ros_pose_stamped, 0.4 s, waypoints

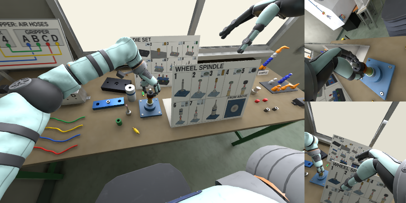R 379 -313 385, 12 46 -88, 97 -26 0, 81, tips 13 -10 103, 18 89 104, 3 90 105. L 471 -114 130, 0 0 -100, 56 83 0, 31, tips 12 -17 105, 20 -61 105, 5 -61 106. Base. Head -15 44. Camera 148 -24 491, 59 -19 -79, -26 -96 4
right_pose: {position: {x: 0.3789, y: -0.3132, z: 0.3852}, orientation: {x: -0.769, y: -0.591, z: -0.191, w: 0.149}}
right_gripper: {position: 0.0806}
right_thumb: {thumb_x: 0.0127, thumb_y: -0.0104, thumb_z: 0.1033}
right_index: {index_x: 0.0178, index_y: 0.0890, index_z: 0.1043}
right_middle: {middle_x: 0.0034, middle_y: 0.0896, middle_z: 0.1053}
left_pose: {position: {x: 0.4711, y: -0.1145, z: 0.1297}, orientation: {x: -0.292, y: -0.956, z: 0.000, w: 0.002}}
left_gripper: {position: 0.0314}
left_thumb: {thumb_x: 0.0125, thumb_y: -0.0173, thumb_z: 0.1045}
left_index: {index_x: 0.0199, index_y: -0.0614, index_z: 0.1050}
left_middle: {middle_x: 0.0054, middle_y: -0.0611, middle_z: 0.1055}
base: {forward: 0.0000, left: 0.0000, turn_left: 0.000}
head: {pan: -0.268, tilt: 0.764}

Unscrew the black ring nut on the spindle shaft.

right_pose: {position: {x: 0.3783, y: -0.3128, z: 0.3855}, orientation: {x: -0.769, y: -0.592, z: -0.192, w: 0.149}}
right_thumb: {thumb_x: 0.0126, thumb_y: -0.0103, thumb_z: 0.1033}
left_pose: {position: {x: 0.4699, y: -0.1147, z: 0.1300}, orientation: {x: -0.179, y: -0.984, z: 0.001, w: 0.001}}
left_gripper: {position: 0.0127}
left_thumb: {thumb_x: 0.0130, thumb_y: -0.0215, thumb_z: 0.1037}
left_index: {index_x: 0.0198, index_y: -0.0585, index_z: 0.1050}
left_middle: {middle_x: 0.0054, middle_y: -0.0561, middle_z: 0.1047}
base: {forward: -0.0003, left: -0.0001, turn_left: -0.001}
head: {pan: -0.251, tilt: 0.762}
